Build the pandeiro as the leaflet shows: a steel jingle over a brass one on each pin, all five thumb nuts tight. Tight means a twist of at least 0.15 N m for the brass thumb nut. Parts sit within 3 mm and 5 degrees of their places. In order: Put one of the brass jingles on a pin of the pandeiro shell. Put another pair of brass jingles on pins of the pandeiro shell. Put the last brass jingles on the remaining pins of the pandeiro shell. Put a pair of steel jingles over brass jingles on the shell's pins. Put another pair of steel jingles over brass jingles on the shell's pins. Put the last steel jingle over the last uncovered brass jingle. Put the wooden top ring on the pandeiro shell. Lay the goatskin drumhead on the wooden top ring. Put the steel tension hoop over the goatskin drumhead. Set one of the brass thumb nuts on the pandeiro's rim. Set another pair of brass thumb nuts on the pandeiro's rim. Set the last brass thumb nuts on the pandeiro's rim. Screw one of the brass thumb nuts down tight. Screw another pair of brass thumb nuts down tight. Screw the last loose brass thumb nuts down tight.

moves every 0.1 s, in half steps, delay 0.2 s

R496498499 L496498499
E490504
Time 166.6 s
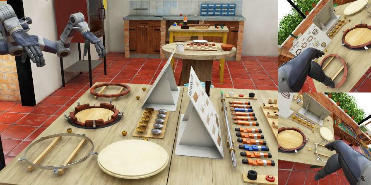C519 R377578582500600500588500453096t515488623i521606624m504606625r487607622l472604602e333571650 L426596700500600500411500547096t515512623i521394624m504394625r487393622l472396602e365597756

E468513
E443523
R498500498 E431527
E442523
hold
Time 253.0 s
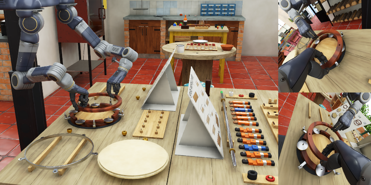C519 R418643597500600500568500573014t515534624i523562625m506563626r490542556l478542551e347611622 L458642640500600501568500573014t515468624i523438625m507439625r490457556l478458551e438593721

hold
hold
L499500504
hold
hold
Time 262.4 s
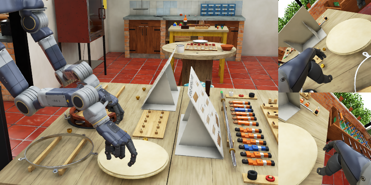C519 R480637473500600500592500460067t515506625i524587625m507588625r490540566l479539560e391602522 L464636551500600500402500520067t515494624i523412626m507412625r490460566l479461560e403606624

R490534488500502498500 L582510480
R493520495 L591512476500502498500
L594512478
R498498502 L588516481
L578522483
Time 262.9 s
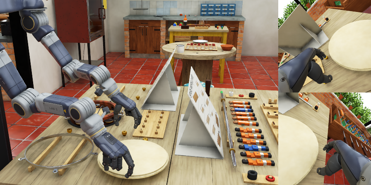C519 R478645470500600500591500458067t515506625i524587625m507588625r490540566l479539560e389604522 L487639545500600501402500521066t515494624i523412626m507412625r490460566l479461560e416596616

L558524486
L539522491498500498500
L518512497
hold
L496498503
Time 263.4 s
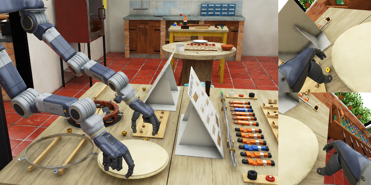C519 R478645470500600500591500458067t515506625i524587625m506588625r490540566l479539560e389604522 L502645542500600500402500521066t515494624i523412626m507412625r490460566l479461560e423586606

hold
hold
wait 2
R500512502 L500514498
R500528502 L499528496
R500534502 L498532498
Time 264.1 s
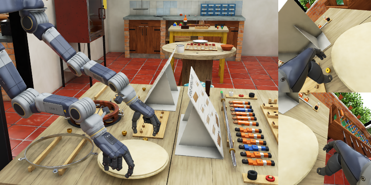C519 R478645470500600500591500458067t515506625i524587625m507588625r490540566l479539560e389604522 L502645541500600500402500521066t515494624i523412626m507412625r490460566l479461560e423586606

R498528502 L498528498
R499518506 L495520497500500500500
R500508512 L495508493
R503502516 L492500491
R502498514 L494496491
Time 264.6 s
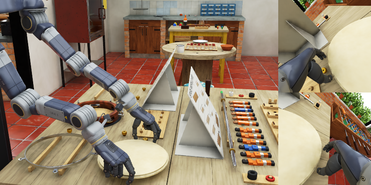C519 R478653471500600500591500458067t515506625i524587625m507588625r490540566l479539560e388604522 L501653539500600500402500521066t515494624i523412626m507412625r490460566l479461560e422585602

R502498514 L494498491
R502498514 L494498489
R502498512 L492498491
Rt503500500 Lt504501501
Rt505500500i502500500 Lt506501501i502501500
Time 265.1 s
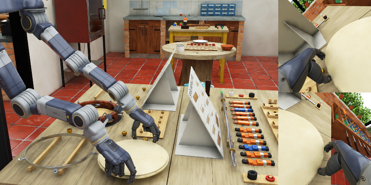C519 R479653473500600500591500458067t512506624i522588625m507588625r490540566l479539560e388604522 L501653538500600500402500521067t511494624i522412625m507412625r490460566l479461560e422584600

hold
R500496510t506500500i503500500 L493494495t507500500i503501500
R500486510i503499500 L493486495t506500500i502501500m500501500
R500478512t507500500 L493474497t504500500l500500499
R499472516t507499500 L494468499t503499500i501501500r500500499
R495468521t508499500i503499500 L490468504
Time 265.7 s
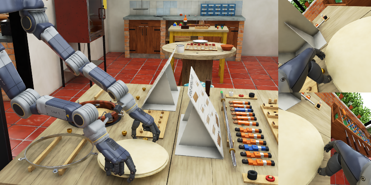C519 R479650473500600499591500458067t513506624i523588625m507588625r490540566l479539560e387604523 L501650538500600501402500520066t512494624i523412625m507413625r490460566l479461559e422584601

R491462530500502500500 L486460513498504500500e503512532
R483456543 L480454526e500520547
R471460568502502500500t507500501i502499500 L470458550498504500500
R461468592502502502500 L461468572498506500500
R453480605502504502500t507500501 L454480585498506500500
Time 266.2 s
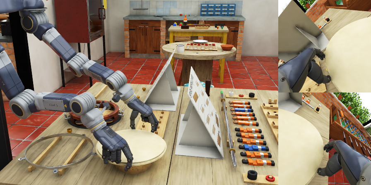C519 R475641481500600499590499456067t514506624i524588625m506588625r490540566l479539560e383607526 L498641545500600500402500522066t510493624i522412625m507413625r490460565l479461559e421590613

R450490610502504500500t507501500 L450492590500506500500
R450498610502504500500t508501500 L450498590500508502500
R450498610i501499500 L452500587500508502500
R452498610502504500500 L452500587
R452498610502504500500 L450500590500506500500
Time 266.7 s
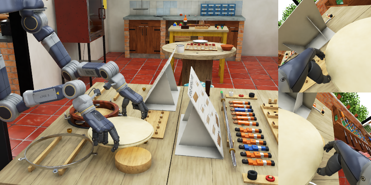C519 R461639508500600499588500453067t515506624i524587625m507588625r490540566l479539560e364612530 L487639571500600500403500526066t510493624i522412625m507413625r490460565l479461559e406604631

R450498610502504500500i501499501 L450500590500508502500
R450498610502504500500 L448500588498506502500e422524519
R450498610502504500500 L450500588498506502500
R450496610502504500500 L450500588500508502500
R449496608502504502500t505502500i500502500m500499500 L450500588
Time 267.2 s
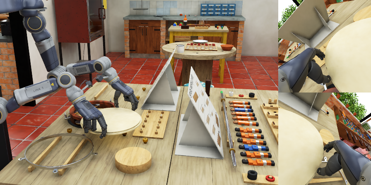C519 R447639535500600499586499449067t515506624i524587626m507588625r490540566l479539560e353614527 L476639597501600500405501530066t510493624i522411625m507413625r490460565l479461559e384612637

R449496608502504502500t502501500r500500499l500500499 L450500588500506502500
R449496608502504500500t501501500 L450500588498508502500
R449496608502504500500 L450500588498508500500
R449498608502504500500 L452502587500506500500
R449500606502504500500 L452504587500506502500
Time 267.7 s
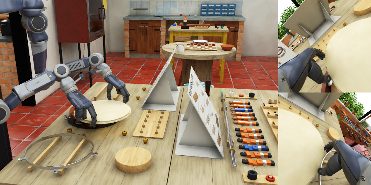C519 R432639565500600499583500445066t511507624i523589626m506587625r490540565l479539559e355614528 L463639625501600500406501535066t511493624i522411625m507413625r490460565l479461559e368614630

R454508599 L455510581
R460516588502502500500 L459518570498504502500
R471522566e508492533 L466526552
R479522546 L473526533
R490512526 L484516511500502500500
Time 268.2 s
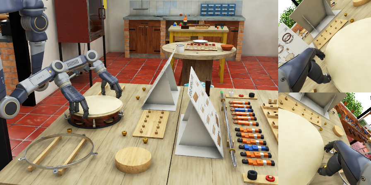C519 R422643586500600499582499443066t511507624i523589626m506587625r490540565l479539559e359612537 L454643646500600500407500536066t511493624i522411625m507413625r490460565l479461559e365614626

R498502511 L491506497
hold
hold
hold
hold
hold
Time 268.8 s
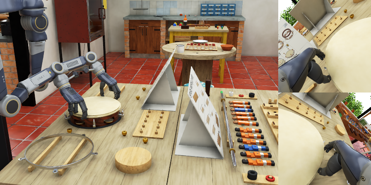C519 R421645588500600499582500443066t511507624i523589626m506587625r490540565l479539559e359612538 L453644647500600500407500537066t511493624i522411625m507413625r490460565l479461559e364614625

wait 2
R499498504 L492502489
R498500502500500502500 L492506489498502502500
R496502503 L492510489
R498506502 L492512489498502502500
R499508504 L492512489498502502500
R501508504 L494510489
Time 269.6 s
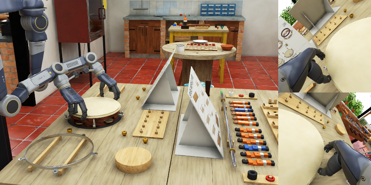C519 R420646587499600499582500442066t511507624i523589626m506587625r490540565l479539559e359612538 L453646647500600500407500537066t511493624i522411625m507413625r490460565l479461559e364614625

R501508504502498500500 L494512491
R501508504 L494512491
R501508504 L494512491
R501506504 L494508491
hold
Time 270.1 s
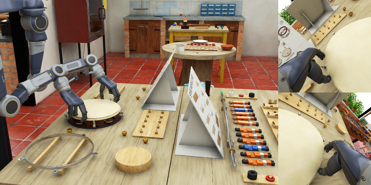C519 R420649587498600499582501443066t511507624i522589626m506587625r490540565l479539559e359612537 L453649647499600500407499537066t511493624i522411625m507413625r490460565l479461559e364613624

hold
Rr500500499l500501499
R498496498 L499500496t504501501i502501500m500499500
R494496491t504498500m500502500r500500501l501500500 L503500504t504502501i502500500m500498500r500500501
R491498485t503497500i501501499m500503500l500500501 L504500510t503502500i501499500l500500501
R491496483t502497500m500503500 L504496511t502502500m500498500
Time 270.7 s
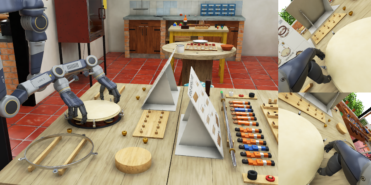C519 R420649587499600499582500443066t513507624i523589626m506587625r490540564l478540558e358612536 L453650647499600500407499537067t512494624i523412625m507413625r490460565l479461559e364614625

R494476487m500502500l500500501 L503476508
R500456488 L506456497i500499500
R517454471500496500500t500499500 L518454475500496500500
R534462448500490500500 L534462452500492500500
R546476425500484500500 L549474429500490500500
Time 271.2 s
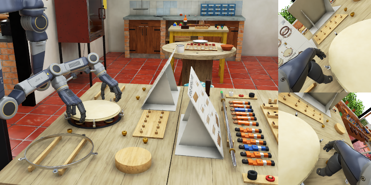C519 R420643583499600499583501444072t515504624i524590625m507590625r490540566l479539559e357613534 L455644648499600499407499537071t515496624i523411625m507411625r490460566l479461560e367614629

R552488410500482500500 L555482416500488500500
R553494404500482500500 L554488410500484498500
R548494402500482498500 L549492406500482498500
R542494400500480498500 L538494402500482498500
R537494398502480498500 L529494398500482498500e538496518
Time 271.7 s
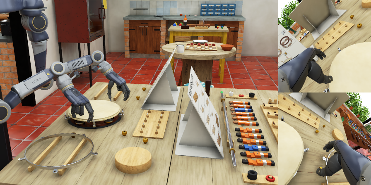C519 R433638561498600499590501457072t515503624i524590625m507590625r490540566l479539559e352614525 L469639628499600499403499526071t515496624i523410625m507411625r490460566l479461560e373613634

R535496397502482498500 L517494396500480500500
R531496395500482498500 L505494396500480500500
R525494394500480500500 L488494395500480498500
R520494393500480500500 L474494397500478498500
R516494394500482498500 L459494403500478498500
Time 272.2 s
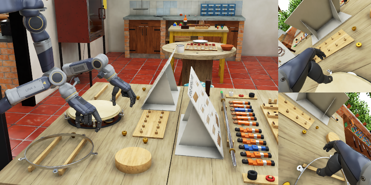C519 R443637533499600500596501474072t515503624i524590625m507590625r490540566l479539559e347614524 L474638600499600500400499508071t515496624i523410625m507411625r490460566l479461560e383612636

R510496393500482498500 L446494410500480500500
R506496391500480498500 L435494416500482500500
R502494394498480498500 L428496423500482500500
R497494399498482500500 L421496430500484500500
R495494410500484500500e564492505 L416496435500486500500
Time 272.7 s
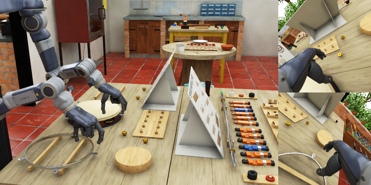C519 R447636501500600500600500493072t515503624i524590625m507590625r490540566l479539559e355614527 L459636573500600500401500488071t515496624i523410625m507411625r490460566l479461560e389611630

R494496428500488498500e555490501 L416496445500486500500
R493498448498490498500 L424496456500488500500
R495498472 L438496468498490502500
L456498477498494502500
R498498502 L476500490
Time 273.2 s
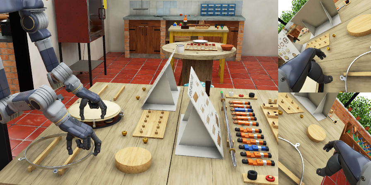C519 R446636483500600500600500503072t515503624i524590625m507590625r490540566l479539559e367612527 L440635559501600500403501477071t515496624i523410625m507411625r490460566l479461560e391610624

R499498504500500500500
R498498502
L498498502500500500500
hold
hold
L498500500 B496500500
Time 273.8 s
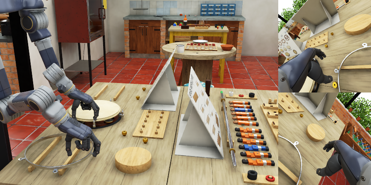C519 R446635483500600500600500503072t515503624i524590625m507590625r490540566l479539559e367612527 L436635557500600500403500475071t515496624i523410625m507411625r490460566l479461560e391610622

B484499499
B468498498
B456498497
B452498496
B457498497
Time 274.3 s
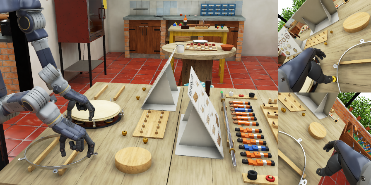C519 R431635484500600500600500503072t515503624i524590625m507590625r490540566l479539559e355612529 L421635558500600500403500476071t515496624i523410625m507411625r490460566l479461560e379610624

B470498498
hold
hold
hold
hold
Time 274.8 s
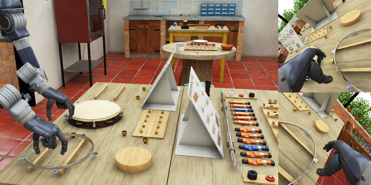C519 R420635485501600500600499502072t515503624i524590625m507590625r490540566l479539559e342612530 L410635559500600500403500476071t515496624i523410625m507411625r490460566l479461560e367610625

hold
hold
hold
hold
hold
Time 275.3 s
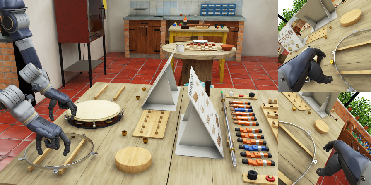C519 R420635485500600500600500502072t515503624i524590625m507590625r490540566l479539559e342612530 L410635559500600500403500476071t515496624i523410625m507411625r490460566l479461560e367610625

hold
R496518503 L496518503
R492536503 L492536503
R494542503 L494542501
R496536503 L496536501
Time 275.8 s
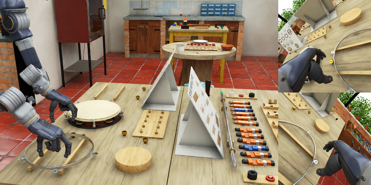C519 R420639485500600500600500502072t515503624i524590625m507590625r490540566l479539559e340612530 L411639559500600500403500476071t515496624i523410625m507411625r490460566l479461560e365611626

R498520502 L498522502
R498506502 L500506502
hold
hold
R498498500
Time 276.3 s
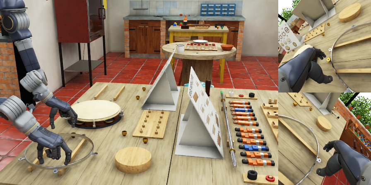C519 R420645485500600500600500502072t515503624i524590625m507590625r490540566l479539559e338613530 L411645559500600500403500476071t515496624i523410625m507411625r490460566l479461560e363611627

hold
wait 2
R498514502t500502500i500498500m500499500 L498514498t500499500i500501500m500501500
R498530502r500500499l500500499 L497530496r500500499l500500499
R498534502i500498500r499500500l501500500 L498534498r500499500l501500500
R498528502t500502500i500498500m500499500 L498530498t500499500i500501500r500500499l500500499
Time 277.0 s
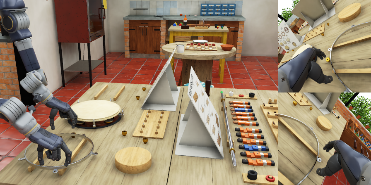C519 R420648485500600500600500502070t515504624i524589625m507590625r490540566l479539559e337613530 L410648558500600500403500476070t515496624i523411625m507411625r490460566l478461559e363611627

R497518507m500498500r500500501l500500501 L499518494i500501500m500501500r500500501l500501500
R496508513 L500508490t500499500i500501500r500500499
R497500515 L500502490t500499500i500501500l501500500
R497498515 L500500490r500500501l501500501
R497498515 L499500486r500500501
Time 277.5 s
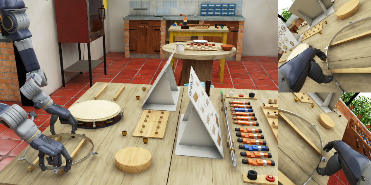C519 R420652487500600500600500502066t514506624i524587625m506588625r490540566l479539560e334613530 L411652556500600500403500476068t514495624i523412625m506412625r490460565l479461559e364611626

R497498517 L499500484500500500500t502499500
Li502501500
Rt506499501i502500501 L498500490t506499500
R500500512t507499501 Lt508499500
Rt508499501
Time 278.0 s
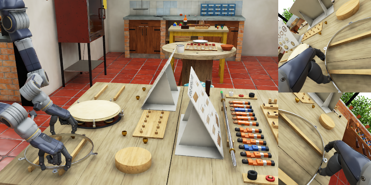C519 R420652488501600499600499501067t510506624i521588626m506588625r490540566l479539560e332613530 L411652555500600501403501475067t510494624i521411625m506412625r490460566l479461560e366610624

R500498512t509499500i503499500 L499498492t509500501i503502501
R500488512t506500500i503501500m500499500l500500499 L499488492t510500501i504502501
R498478513t505500500i502501500r500500499 L499478492t511500501
R499472516i502500500 L501470496t512500501i504503500
R500470522r500500498 L500466502i505503500
R504462532 L502458510t512499500
R506456544 L506450521t505499500i502500500m500501500l500500499
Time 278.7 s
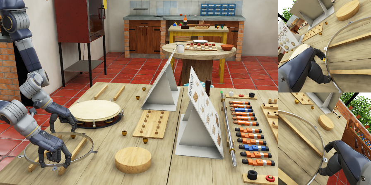C519 R420648489501600499600499501066t509507624i521589625m506587625r490540565l478539559e333613530 L411649555500600501403500475068t512494624i523412626m507412625r490460566l479461560e366610624

R512454567 L512450545t503499500i500499500r500500499
R517460590t507500501l501500499 L517458568t502499500
R520474608 L520472588t503499500i501501500r500500498l500499499
R521486616 L522484598
R522494618 L520492600
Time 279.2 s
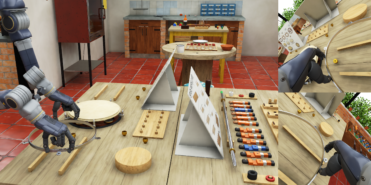C519 R423638502500600499600500501066t509507624i521589625m506587625r490540564l479539558e331614530 L414638569500600501403500475067t510493624i521410625m507413625r490460565l479461559e356613631

R522498618 L522496600
R522498618 L522498598
R524498618 L522496598
R524496618 L522496600
R522496618 L520496600
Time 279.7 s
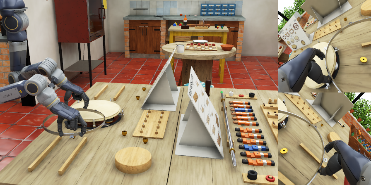C519 R429637531500600499600500501065t509508624i521589625m506587625r490540564l479539558e331613531 L420637597500600501403500475066t510493624i521410625m507413625r490460564l479460558e332613632

R522496618e532492533 L520496598r500500501
R522498618 L522498598
R520498618 L522498598
R521498616 L522498596
R520502608 L521504590
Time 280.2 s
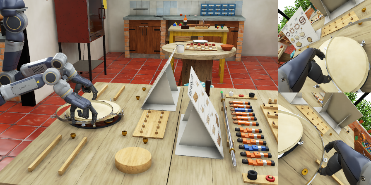C519 R436638562500600499600500501065t509508624i521589625m506587625r490540564l479539558e340611539 L427637629500600501403500475066t510493624i521410625m507413625r490460565l479460558e328612627

R516506599 L518510578
R512512579 L513514559
R507514558 L509516537
R502508532 L503510514
R497500517
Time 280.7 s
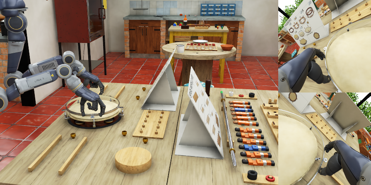C519 R441641582500600499600500502066t509507624i521589625m506587625r490540564l479539558e347608547 L432640649500600500403500475066t510493624i521410625m507413625r490460565l479460558e334613626

hold
hold
R498494509
L500498490
hold
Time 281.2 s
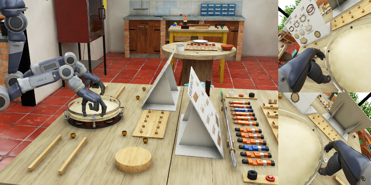C519 R441642584500600499600500502066t509507624i521589625m506587625r490540564l479539558e347608547 L432641651500600501403500475066t510493624i521410625m507413625r490460565l479460558e334613626

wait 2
R498498509 L500498488
R497500507 L500504488
R495502505 L499508486498502498500
R495506507 L497508486
R498508509 L498508488
R498506509 L498508488
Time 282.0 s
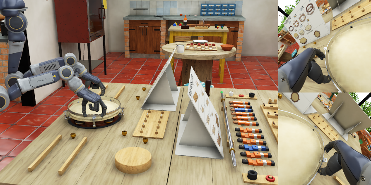C519 R441643584500600499600500502066t510507624i521589625m506587625r490540564l479539558e347608547 L432643650500600500403500475066t510493624i521410625m507413625r490460565l479460558e334613626

R498506509 L500510488
R498506509 L500510488
R498506509 L498508488
R498504509 L498506488
hold
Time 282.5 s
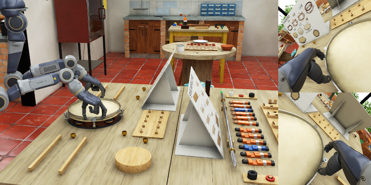C519 R441646584500600499600500502066t510507624i521589625m506587625r490540564l479539558e346608546 L432646650500600500403500475066t510493624i521410625m507413625r490460565l479460558e333613626

hold
hold
R496496503 L499498492498504500500m500499500
R497494496502498498500t505498500i502500500m500502500r500500501l500500501 L497498496t505501501i502501500l500501501
R498494490t505496500i502501500m500503500r500500502 L497498505t505503500i502500500m500498500r500500501
R499492486t504496500i502502500m500504500 L496494509i502500500m500498500
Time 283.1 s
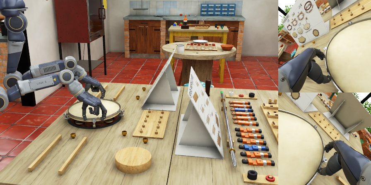C519 R441647583500600499600500502066t511507624i522589625m506587625r490540564l479539558e346608546 L432647650500600500403500475067t511493624i521410625m507413625r490460565l479460558e333613626

R500476488t503496500m500502500l500500501 L495476507
R498458488 L496458499t501501500
R493452473500502500500t500499500 L493454473500504500500
R485460450 L492458445500508500500
R478472423500502500500 L489472421500512500500
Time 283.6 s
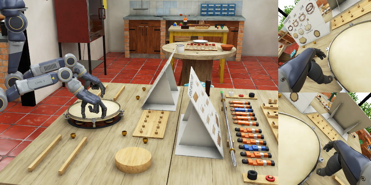C519 R441640580501600500600499502073t515503624i524591625m507590625r490540566l479539560e346609545 L431641651500600500403500476070t515496624i524411625m507411625r490460566l478461559e334613626

R474480405500504500500 L486486403500514500500
R474486401500504502500 L485494395500514500500
R472488403500504502500 L485496397500514500500
R474488403 L486498399500516500500e495500505
R474490403500502500500 L487500399500516500500
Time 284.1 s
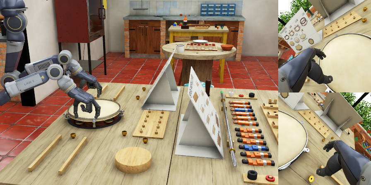C519 R435634558501600500600499499073t515502624i524591625m507590625r490540566l479539560e338612536 L429636627501600500401501488071t515496624i524411625m507411625r490460566l478461559e329612628

R474490401500504500500 L487500399500514500500
R472488401 L487498395498514500500
R472488401498504500500 L485498397498514500500
R474490403 L486500399500514500500
R474490403500504502500 L486500399500516500500
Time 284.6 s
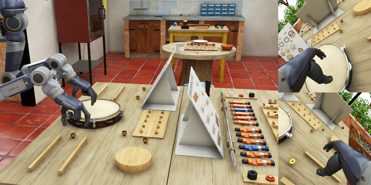C519 R427631529501600500600499496073t515502624i524591625m507590625r490540566l479539560e331614531 L425636596500600500400500503071t515496624i524411625m507411625r490460566l478461559e334613631

R474490403 L487500399500516500500
R476490411500504500500 L487506399500514500500
R477490421 L486516403498514500500
R483492438500502500500 L487534419498510500500
R486494456 L491550441
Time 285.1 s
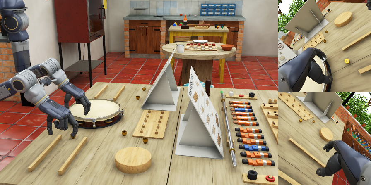C519 R421628504501600500600500493073t515502624i524591625m507590625r490540566l479539560e333613530 L422638569500600500401500517071t515496624i524411625m507411625r490460566l478461559e351614633

R492496477e511498506 L493550461
Re507498507 L495538474
L498520488
L498506498
hold
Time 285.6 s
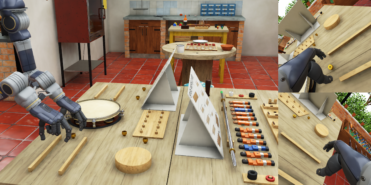C519 R420628497500600501600500493073t515502624i524591625m507590625r490540566l479539560e335613531 L421648558500600500402500518071t515496624i524411625m507411625r490460566l478461559e356613631

hold
hold
hold
hold
L498514502t500490500i500509500m500508500
L498528502t500487500i500512500m500512500
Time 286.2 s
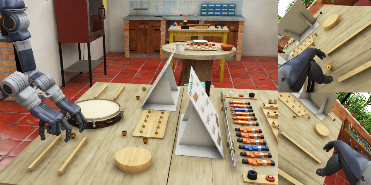C519 R420628497500600500600500493073t515502624i524591625m507590625r490540566l479539560e335613531 L421649558500600500402500518071t515496624i524411625m507411625r490460566l478461559e356613631

L499530504t500487500i500512500m500512500
L498526502t500489500i500512500m500512500
L498516502t500491500i500505500m500505500
Lt500498500i500505500m500505500
Lt500498500i500503500m500503500
